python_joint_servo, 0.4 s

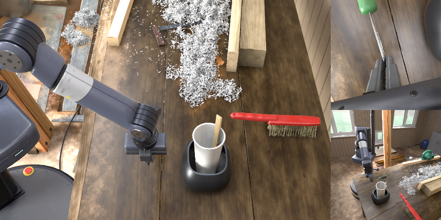R joints -36 54 69 11 58 75, 471 348 93, -12 12 -99, 71 71 0, 5. Torso joints 513. Camera 1046 -87 1165, -48 42 -77, 69 73 -3
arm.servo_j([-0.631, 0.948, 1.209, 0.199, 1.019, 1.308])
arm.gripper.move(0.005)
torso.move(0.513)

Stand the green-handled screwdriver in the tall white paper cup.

arm.servo_j([-0.788, 0.855, 1.216, -0.119, 1.073, 1.628])
arm.gripper.move(0.000)
